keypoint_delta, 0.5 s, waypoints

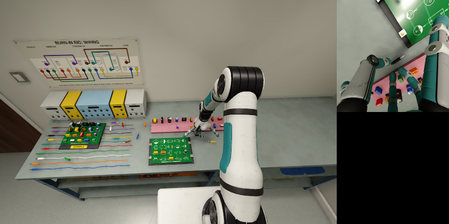R 214 846 558, -1 100 0, -2 0 100, 26, tips 0 -21 147, 111 -36 131, 12 17 146, -13 17 146, -113 -37 129. Base. Camera 921, 0 75 66, 100 0 0

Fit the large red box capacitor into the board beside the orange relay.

R642500618500499500499499500t500500500i502499498m500500500r500500500l500500500 B500500500
